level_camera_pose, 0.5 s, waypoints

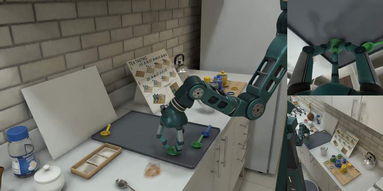R 89 504 831, 0 100 0, 99 0 -16, 27, tips 0 -22 152, 19 11 153, -19 11 153. Base. Camera 539, -2 34 94, 100 5 0
R522626458500600500599500484027t500500500i500500500m500500500 B500500500

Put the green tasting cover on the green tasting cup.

R522627458499600500599501484017t500505500i496497500m505497500
